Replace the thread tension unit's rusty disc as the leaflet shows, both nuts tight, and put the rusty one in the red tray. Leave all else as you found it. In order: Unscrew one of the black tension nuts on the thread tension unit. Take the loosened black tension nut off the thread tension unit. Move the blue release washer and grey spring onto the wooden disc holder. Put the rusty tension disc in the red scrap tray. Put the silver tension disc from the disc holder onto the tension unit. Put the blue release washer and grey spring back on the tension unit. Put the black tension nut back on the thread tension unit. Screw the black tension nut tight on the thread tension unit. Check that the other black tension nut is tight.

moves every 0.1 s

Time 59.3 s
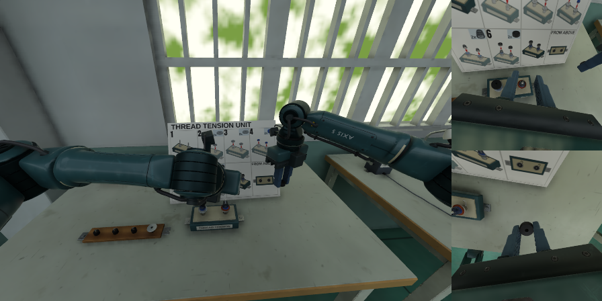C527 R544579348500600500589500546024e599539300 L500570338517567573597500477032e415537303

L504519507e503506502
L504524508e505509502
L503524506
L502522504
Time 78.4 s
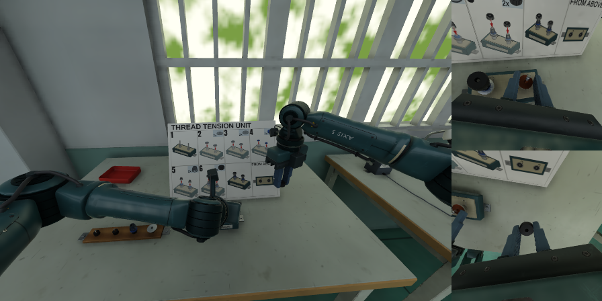C527 R544580348500600500589500546024e600538300 L501595343518565574597500477026e417551304

hold
hold
L500500500500500500494
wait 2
L500495500
L500490500
L500489500e502489501
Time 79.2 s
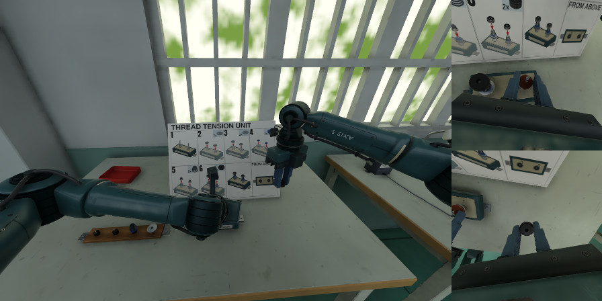C527 R544580348500600500589500546024e600538300 L501593343518565574597500477025e417550304

L500490500e502490501
Le499497500
L500498500
hold
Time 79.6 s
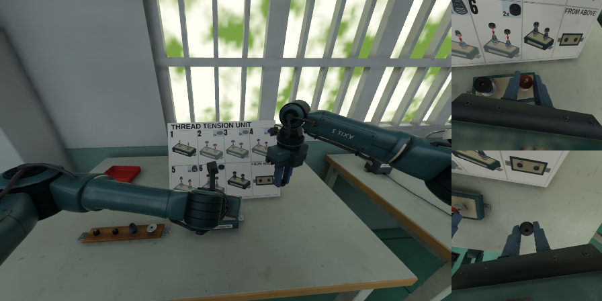C527 R544579348500600500589500546024e599538300 L501590343518565574597500477025e417547304

hold
L500493500
L499485500
L492480502
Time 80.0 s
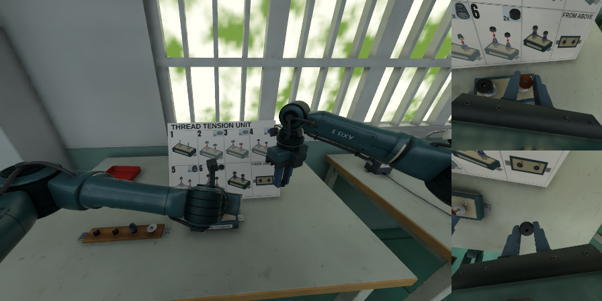C527 R544579348500600500589500546024e600538300 L501587343518564574597500477025e416546304

L483480503499499500500
L468484506
L455490508500498500500e458493478
L449494509e456493472
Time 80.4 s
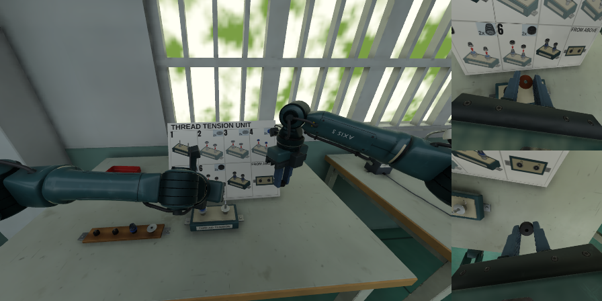C527 R544579348500600500589500546024e599538300 L488580345517565574598499479025e404542297

L448497509500497500500
L448499509500497501500
L448500510500498501500
L449500512500498500500
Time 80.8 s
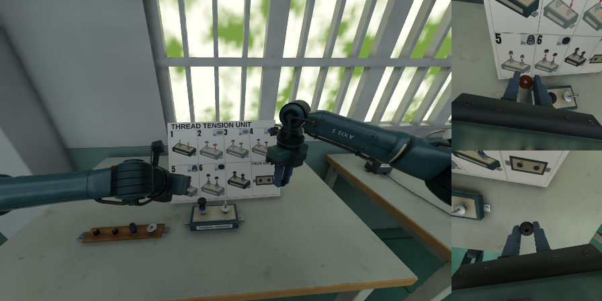C527 R544579348500600500589500546024e599538300 L465579349514565575598500482025e386542283

L449500514500497500500e473500466
L450501516e478498468
L450501519500498500500e483498472
L451500521500497500500
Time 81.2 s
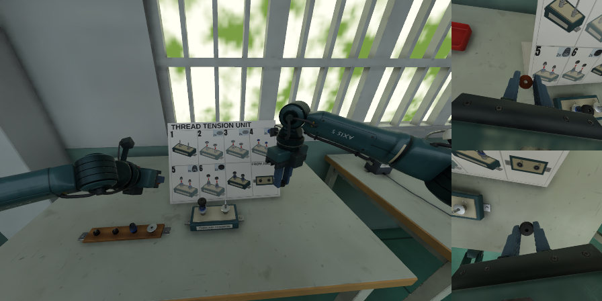C527 R544579348500600500589500546024e600538300 L442579356511565575599500485025e377542269

L453499523
L454500525501498500500
L455500527501498500500
L456500529500498500500
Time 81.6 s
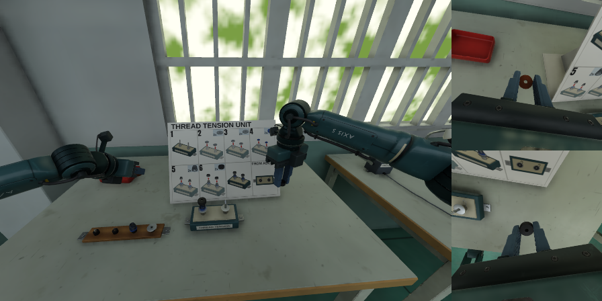C527 R544579348500600500589500546024e600538300 L422579367509564576599500488025e374543263

L458500531500497501500
L460501533500497501500
L461501534500498500500e508497514
L461502535500498500500
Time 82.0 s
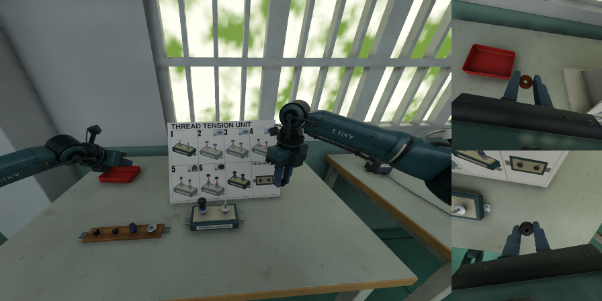C527 R544579348500600500589500546024e599538300 L403579381507565576600499492025e376542268

L462504535501497501500
L466511533
L469517529500498500500
L476525523
